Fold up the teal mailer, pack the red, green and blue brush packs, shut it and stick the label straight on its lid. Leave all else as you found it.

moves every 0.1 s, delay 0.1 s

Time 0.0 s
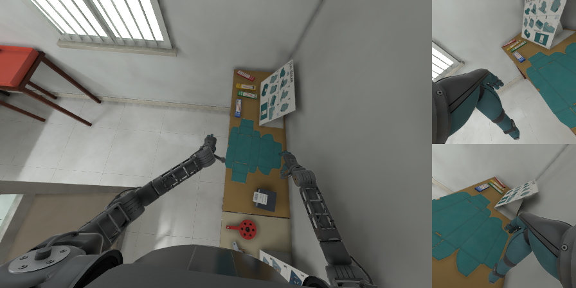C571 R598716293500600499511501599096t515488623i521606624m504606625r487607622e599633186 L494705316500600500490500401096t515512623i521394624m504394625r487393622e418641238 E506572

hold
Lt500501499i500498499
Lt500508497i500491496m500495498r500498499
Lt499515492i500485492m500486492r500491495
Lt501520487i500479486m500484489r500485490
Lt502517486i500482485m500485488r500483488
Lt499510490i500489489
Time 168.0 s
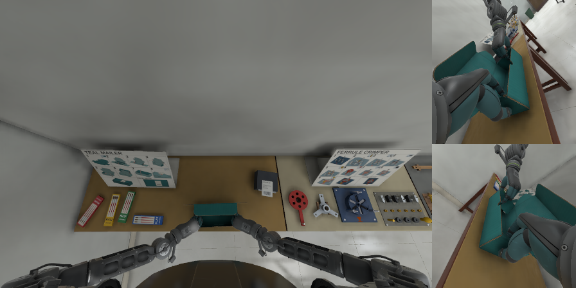C569 R524725227486593535405477523000t512533624i517551623m506546560r490543556e617622196 L469723225512592536409525468013t515472624i516438624m506451570r490459559e376621191 E500569

Lt505471489i503521492
Lt505470488i504522491m500502499r500500499
L493503499500499500500t505469488i504523491
Lt506469487i504524490m500501499r500500499
L494503499500500501500t506468486i504525489
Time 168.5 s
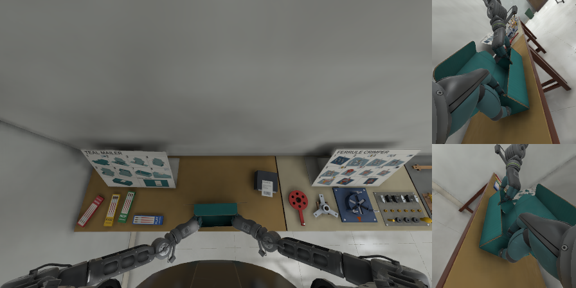C568 R528725227486593535405477523000t512533624i517551623m506546560r490543556e621622196 L473724226512593536408524468012t514471624i516438624m506450569r490458558e380622193 E500569

L494504499500500502500t506467486i504526488
L495505499500500504500i501527487r500499499
L496506499500500505500t506466485i499527487
L496507499500500505500t507465484
L496508500500499505500
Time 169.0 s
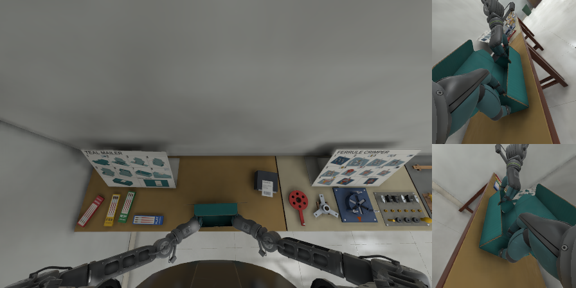C568 R528725227486593535405477523000t512533624i517551623m506546560r490543556e621622196 L473724226507593536407519468009t514470623i518442624m506449568r490457557e381622190 E500569

hold
L495508499501500502500t505467485i504526485m500502500r500500499
hold
hold
hold
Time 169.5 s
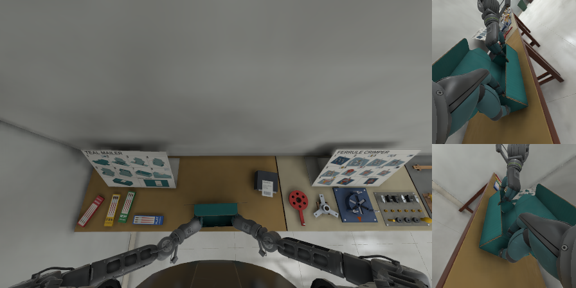C568 R528725227486593535405477523000t512533624i517551623m506546560r490543556e621622196 L473725226502593536406514468008t513469623i516444623m506449568r490457556e381623190 E500569

Lt506469487i505523488
L494508501500499500500t506472489i504520490
L494509501t505475490i503518491
L494510501t505476491i503517492
L494511501501500501500t505477492i503515493
L494512500t505478493i503514494
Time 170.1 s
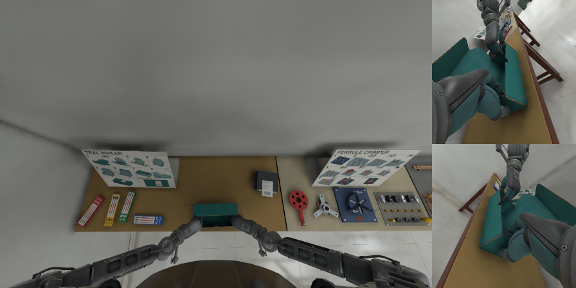C568 R528725227486593535405477523000t512533624i517551623m506546560r490543556e621622196 L473725226501594535406513468008t512470623i516444623m506449567r490457556e382623190 E500569

Lt505479493
L493513500i502513494
hold
L493513500500500500500t505479493i501512495m500502500
Lt505479494i502511496
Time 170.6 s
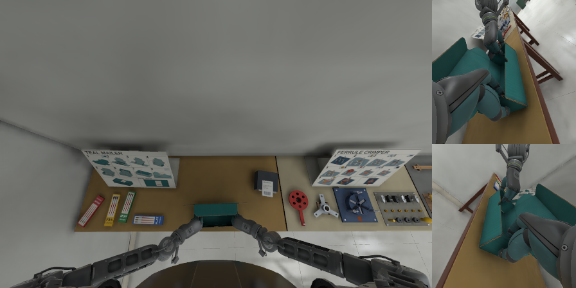C568 R528725227486593535405477523000t512533624i517551623m506546560r490543556e621622196 L473725226500593536406512468008t512470623i517445622m506449567r490457556e382624190 E500569

hold
Lt505479494m501503500
L493509500t503489497i500505498m500501500
L493504500t500499500i499499500m500500501
L492499500501499496500t500501500i499497500
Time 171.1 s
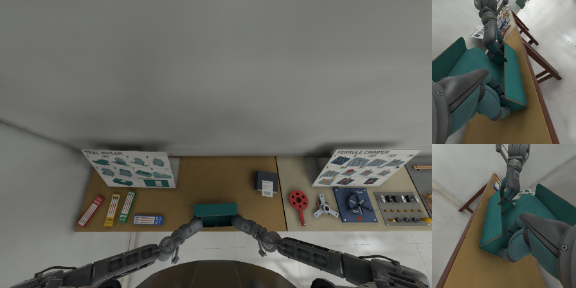C568 R528725227486593535405477523000t512533624i517551623m506546560r490543556e621622196 L473725225500594535406511468009t511471623i517446622m506449566r490457556e382624191 E500569

L492494501501499491500
L492493501500499489500t505488498i500504499m501508506r500503509
L493495501500500492500t506475493i503517494m501507504r500502507
L496498500501500496500t507465485i505529486m500504501r500501503
Lt505467484i505529484m500500497r500500497
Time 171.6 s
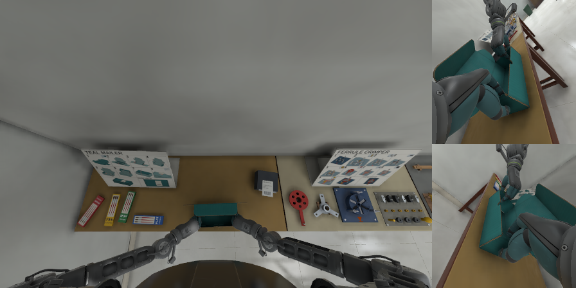C569 R530725228486593535405477523000t512533624i517551623m506546560r490543556e624622197 L474723226510593535408522467002t514466623i518442624m506455571r490459562e382621190 E500569

L498501500501500499500t504471487i504527486m500500497r500500497
L498501500t504479492i503521491m500500497r500499497
Lt504483494i502518492m500500497r500499497
L498500500501500499500t504487496i502514495m500500497
Lt504483494i503518492m500500497r500499498
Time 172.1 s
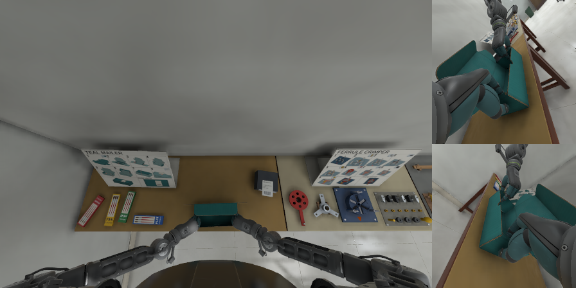C568 R528725227486593535406477523000t512533624i517551623m506546560r490543556e621622197 L472723226512593536408524468002t513465623i516442624m506454566r490458557e379621191 E500569

L497501500500500499500t505479492i504521490
Lt505475490i505525488m500500498
Lt506472488i506528486
Lt506470486i506531483
hold
